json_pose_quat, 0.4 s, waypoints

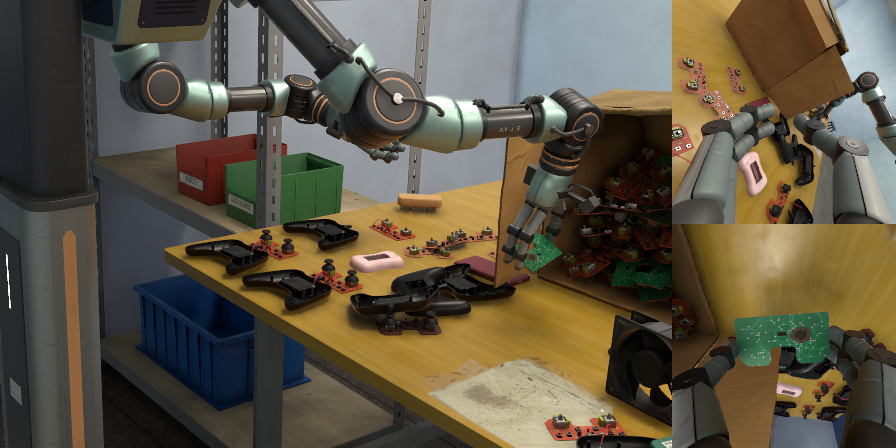R 535 -437 120, 3 24 -97, -98 -19 -7, 93, tips 0 -57 146, 12 54 146, -12 52 147. L 578 -40 201, 33 -90 -27, -50 -41 76, 20, tips 0 19 145, 12 -17 146, -12 -18 146. Camera -679 -1439 654, 59 74 -31, 79 -62 4
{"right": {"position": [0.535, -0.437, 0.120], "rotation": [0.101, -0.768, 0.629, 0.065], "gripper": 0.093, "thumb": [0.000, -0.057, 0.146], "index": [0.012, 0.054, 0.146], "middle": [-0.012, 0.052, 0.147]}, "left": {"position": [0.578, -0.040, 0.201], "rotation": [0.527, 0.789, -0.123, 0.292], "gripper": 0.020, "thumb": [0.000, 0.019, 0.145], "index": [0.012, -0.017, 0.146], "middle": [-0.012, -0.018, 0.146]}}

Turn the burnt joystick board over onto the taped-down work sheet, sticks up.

{"right": {"position": [0.464, -0.444, 0.133], "rotation": [0.112, -0.901, 0.416, -0.050], "gripper": 0.078, "thumb": [0.000, -0.046, 0.146], "index": [0.012, 0.045, 0.147], "middle": [-0.012, 0.047, 0.148]}, "left": {"position": [0.577, -0.040, 0.194], "index": [0.012, -0.018, 0.146], "middle": [-0.012, -0.019, 0.146]}}
